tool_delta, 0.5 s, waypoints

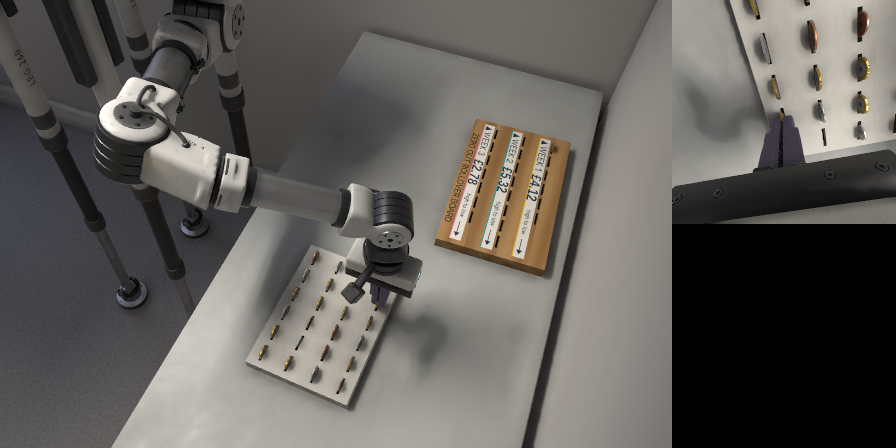R 76 936 526, -1 100 0, -91 -1 41, 2. Base. Camera 978, 0 81 59, 100 0 0

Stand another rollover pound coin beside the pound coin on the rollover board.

R429469449500500499498 B500500500
